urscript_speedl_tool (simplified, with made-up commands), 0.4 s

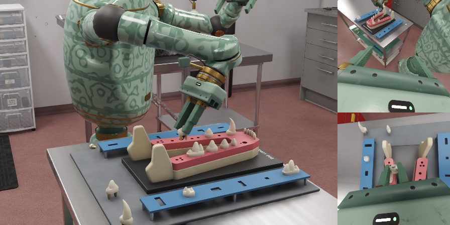R 37 395 1049, -48 80 -36, -58 1 81, 21. L 230 189 1705, -42 54 -73, -84 8 54, 110. Base. Camera 531, 0 32 95, 100 -1 0

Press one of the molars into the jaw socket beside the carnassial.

right: speedl(in_tool([0.012, -0.052, 0.082, -0.27, 0.01, 0.35]), a=5)
right: rq_move(254)
left: speedl(in_tool([0.000, 0.000, 0.000, 0.00, 0.00, 0.00]), a=5)
left: rq_move(0)
set_base([0.000, 0.000, 0.000])
